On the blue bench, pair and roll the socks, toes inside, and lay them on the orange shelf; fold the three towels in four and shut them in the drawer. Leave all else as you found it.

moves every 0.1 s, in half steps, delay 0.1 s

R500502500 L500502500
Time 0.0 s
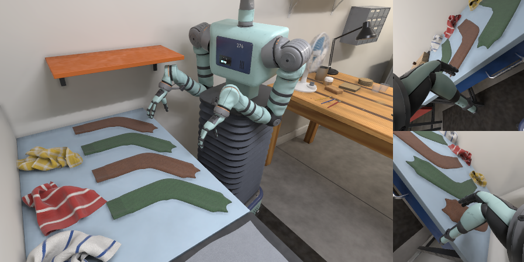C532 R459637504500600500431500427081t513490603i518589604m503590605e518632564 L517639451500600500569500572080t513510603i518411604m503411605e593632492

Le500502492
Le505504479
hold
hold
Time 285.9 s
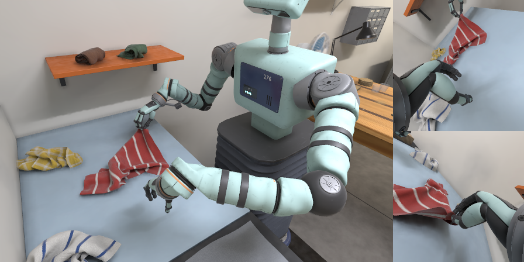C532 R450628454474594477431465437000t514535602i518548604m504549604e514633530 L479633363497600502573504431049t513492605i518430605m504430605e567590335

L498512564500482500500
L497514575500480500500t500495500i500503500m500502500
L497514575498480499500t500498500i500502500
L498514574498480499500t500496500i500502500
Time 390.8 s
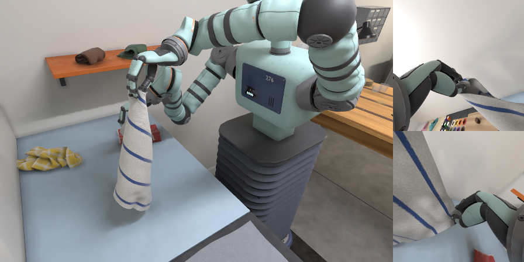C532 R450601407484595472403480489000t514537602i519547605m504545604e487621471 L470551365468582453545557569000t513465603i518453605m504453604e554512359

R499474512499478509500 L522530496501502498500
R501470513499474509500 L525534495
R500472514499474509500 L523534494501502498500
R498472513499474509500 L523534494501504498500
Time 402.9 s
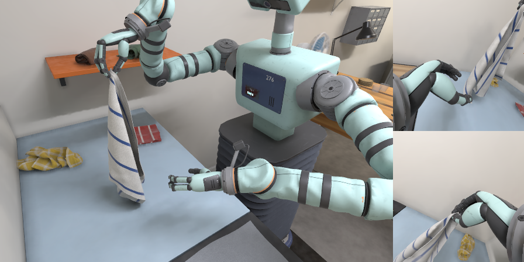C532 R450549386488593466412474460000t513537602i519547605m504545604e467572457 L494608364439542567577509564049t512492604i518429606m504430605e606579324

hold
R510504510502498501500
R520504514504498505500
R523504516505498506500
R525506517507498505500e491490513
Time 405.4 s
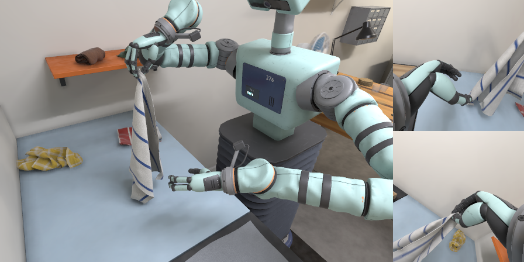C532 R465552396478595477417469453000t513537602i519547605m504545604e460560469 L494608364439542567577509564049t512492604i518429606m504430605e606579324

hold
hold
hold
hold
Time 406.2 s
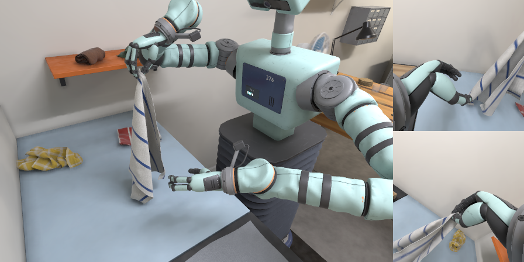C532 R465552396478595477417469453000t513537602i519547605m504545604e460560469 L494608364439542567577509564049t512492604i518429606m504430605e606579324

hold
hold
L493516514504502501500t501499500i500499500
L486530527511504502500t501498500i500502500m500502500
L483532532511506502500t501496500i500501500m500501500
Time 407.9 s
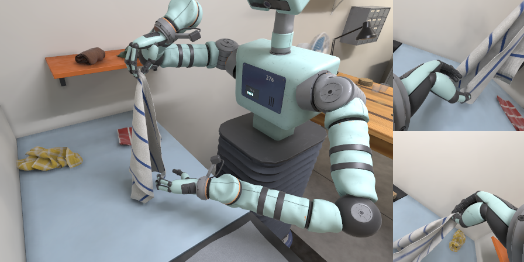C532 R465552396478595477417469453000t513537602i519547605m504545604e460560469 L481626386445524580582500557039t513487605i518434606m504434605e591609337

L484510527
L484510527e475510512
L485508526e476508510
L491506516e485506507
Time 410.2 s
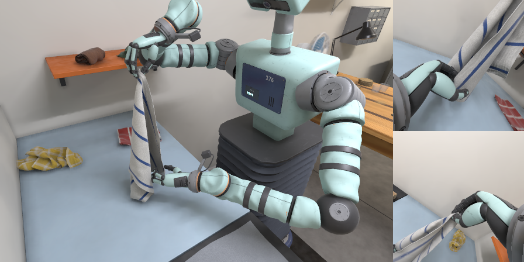C532 R465552396478595477417469453000t513537602i519547605m504545604e460560469 L476629393445524580582500557020t513476604i518445605m503442605e585612340

Lt500501501i500500501m500501501
Lm501500500
Lt500495499i500503499m500502499
Lt500496500i500503500m500505500
Lm500504500
Lm500504501
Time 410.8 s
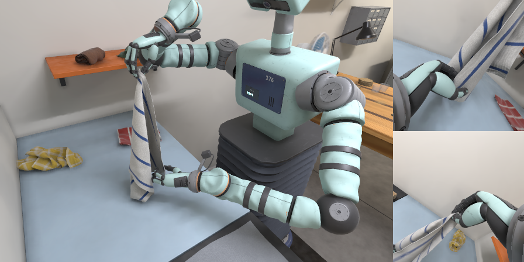C532 R465552396478595477417469453000t513537602i519547605m504545604e460560469 L476629393445524580582500557014t513473604i518448605m504445605e585612340

Lt500499500i500502500m500501500
Lt500494498i500505498m500502499
Lt500499500i500503500m500502500
Li500501500m500501500
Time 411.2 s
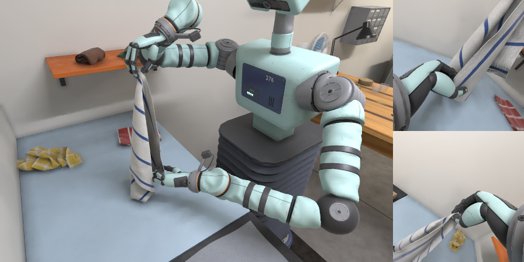C532 R465552396478595477417469453000t513537602i519547605m504545604e460560469 L476629393445524580582500557007t513470603i518452605m504448605e585612340

Lt500497500i500502500m500501500
Lt501491497i500506498m500503499
Lt500500501i500499500m500502500
Lt500501500i500499500m499500500
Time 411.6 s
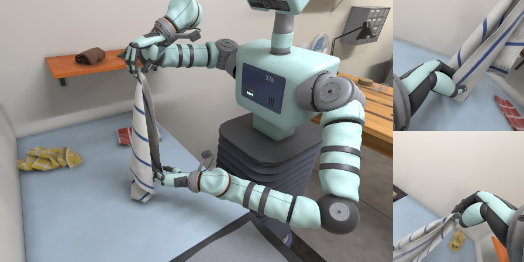C532 R465552396478595477417469453000t513537602i519547605m504545604e460560469 L476629393445524580582500557003t513467604i518454604m504450605e585612340

Lt500497499i500502499m500501500
Lt501490497i499507498m500503499
Lt501491497
Lt500500502i500501502m500503501
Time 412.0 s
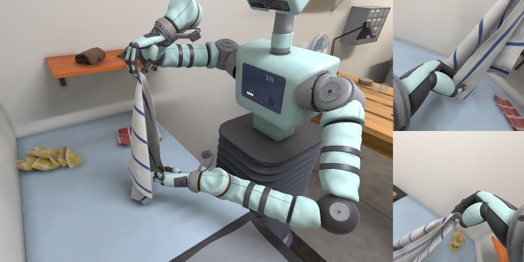C532 R465552396478595477417469453000t513537602i519547605m504545604e460560469 L476629393445524580582500557000t513465603i517455604m503452604e585612340

Lt500505501i501496501m500503501
Lm500504501
Lm500505500
Lt500502500m500505500
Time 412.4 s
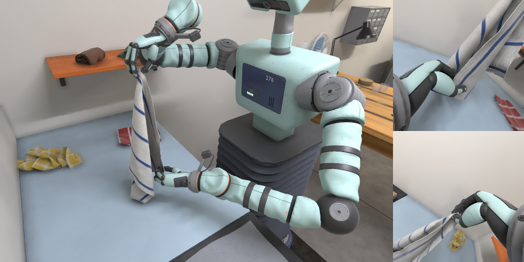C532 R465552396478595477417469453000t513537602i519547605m504545604e460560469 L476629393445524580582500557003t513469604i518452605m503456606e585612340

Lm500506500
Lt500498500i500502500m500501500
Lt501493498i499505498m500501498
Lt501488496i499508497m500502497
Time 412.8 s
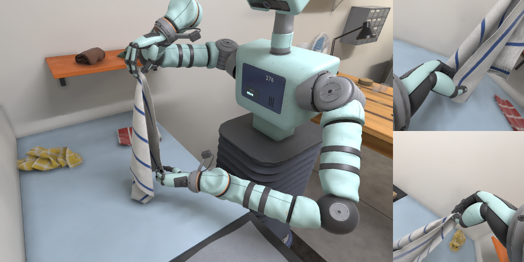C532 R465552396478595477417469453000t513537602i519547605m504545604e460560469 L476629393445524580582500557000t513468604i518453605m503459605e585612340

Lt501488496i499508497
Li500506498
hold
hold
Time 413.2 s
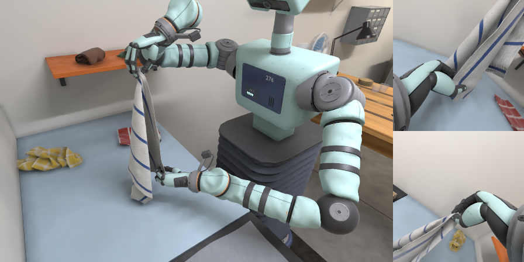C532 R465552396478595477417469453000t513537602i519547605m504545604e460560469 L476629393445524580582500557000t513467604i518455604m503459605e585612340

hold
hold
hold
hold
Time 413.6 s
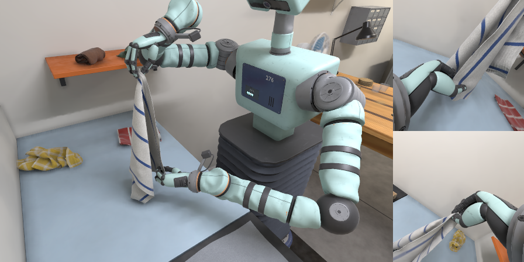C532 R465552396478595477417469453000t513537602i519547605m504545604e460560469 L476629393445524580582500557000t513467604i518455604m503459605e585612340

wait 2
R497508508499494502500 L507488486490508500500
R492516512495488504500e495546514 L513476470480516498500
R489518512493486503500e496552517 L515474464475518497500
R488518514493486503500e498552518 L518472464475518497500
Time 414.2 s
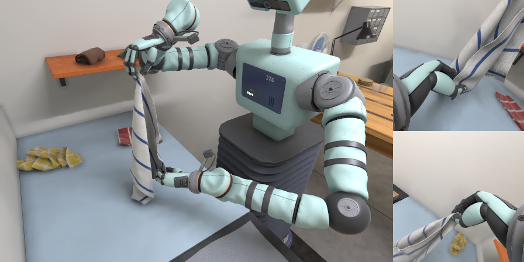C532 R463554398478594473421467448000t513537602i519547605m504545604e460567471 L478625387453535581587506549000t513467604i518455604m503459605e584599332

R488518514495486504500 L518472464475518497500
R490518515495486504500 L517472465475518497500
R490520515494486505500 L517470465476518496500
R488520514494486505500 L517470465476518496500
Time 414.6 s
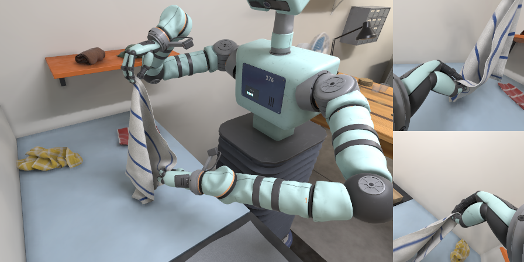C532 R460558400479592466429462441000t513537602i519547605m504545604e460579475 L482619379464551579593512535000t513467604i518455604m503459605e583578325

R488518514493486503500 L517472465475518497500
R491518513493486503500 L515472467475518497500
R491518516496490502500e509538518 L514466476476510500500
R494518520498494503500e506532519 L511460484475504505500
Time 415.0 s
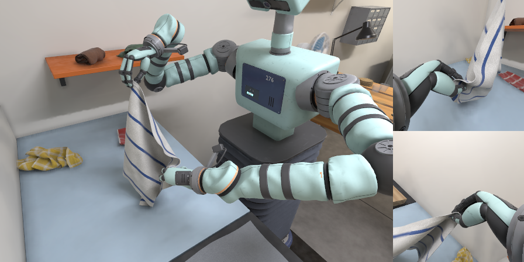C532 R458562403480590460436458436000t513537602i519546605m504545604e462589480 L486612372473565571596516522000t513466604i518455604m503459605e583559324

R497518522498494503500e506528523 L511460488475502505500
R495520521499494502500 L510460490477500506500
R494520523499496502500 L510458490477500506500
R494520523499496502500 L510460490477500506500
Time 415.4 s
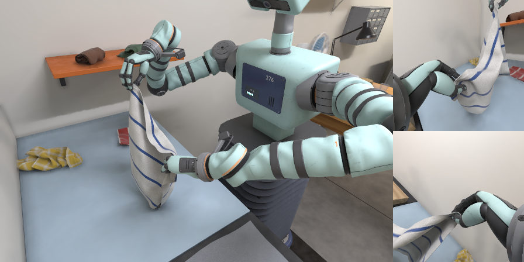C532 R456566407480589458439456434000t513537602i519546605m504545604e463595486 L488603368470576558595524518000t513466604i518455604m503459605e586545325

R495518521497494501500 L511460491477500506500
R495520521497494501500 L511458491475502507500
R495520521498494503500 L510460490475502507500
R495520521498494503500 L510460490477500506500
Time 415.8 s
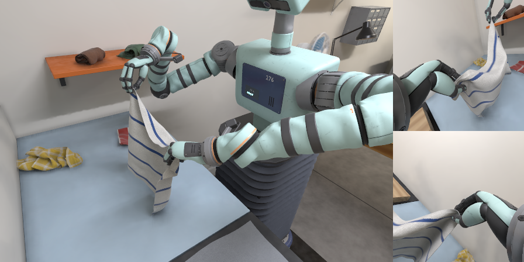C532 R455570412481588456443453432000t513537602i519546605m504545604e465601492 L490594365466583544594532512000t513466604i518455604m503459605e589533328

R495520521499494502500 L510460490477500506500
R495518521499494502500 L511460491477500506500
R495520521497496501500 L510460490477500506500
R495520521497496501500 L510460490477500506500
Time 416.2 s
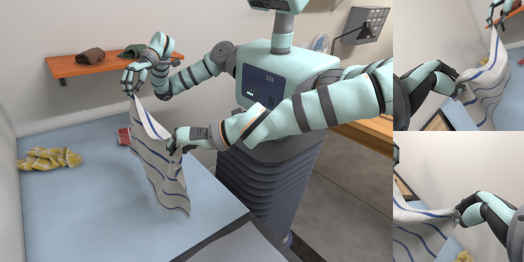C532 R453574416482587453446452431000t513537602i519546605m504545604e468606498 L492585362462588528592538506000t513466604i518455604m503459605e592522333

R495520521499494502500 L511462491477500506500
R495518518498494503500 L510464492478500507500
R498510511 L506478495485500504500
R501504506
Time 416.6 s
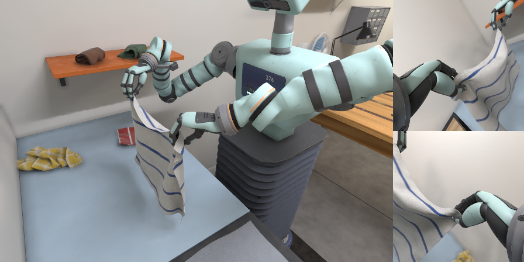C532 R452577420482586451450450430000t513537602i519546605m504545604e472610502 L493577360458590514590543500000t513466604i518455604m503459605e596515338

R502502501
hold
hold
hold
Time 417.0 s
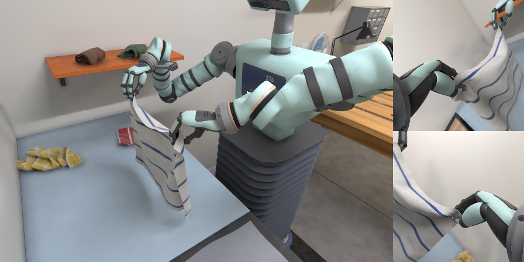C532 R452577420482586452450450430000t513537602i519546605m504545604e472610503 L493577359458590514591542500000t513466604i518455604m503459605e596515338

L503500502
R503502499 L503500502
hold
hold
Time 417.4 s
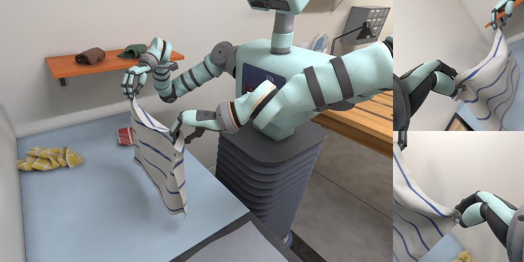C532 R452577419482586452450450430000t513537602i519546605m504545604e472610502 L493577359458590514591542500000t513466604i518455604m503459605e596515338

hold
hold
hold
hold
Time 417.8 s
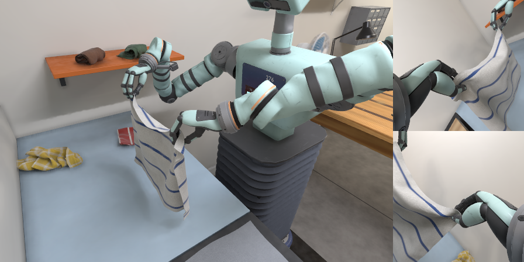C532 R452577419482586452450450430000t513537602i519546605m504545604e472610502 L493577359458590514591542500000t513466604i518455604m503459605e596515338

hold
hold
hold
hold
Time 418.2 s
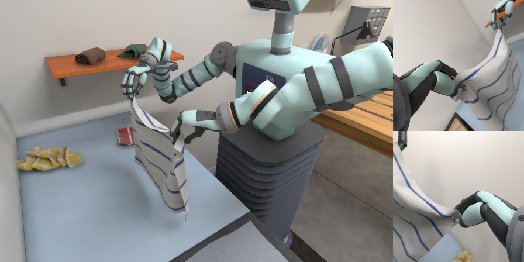C532 R452577419482586452450450430000t513537602i519546605m504545604e472610502 L493577359458590514591542500000t513466604i518455604m503459605e596515338

hold
hold
hold
hold
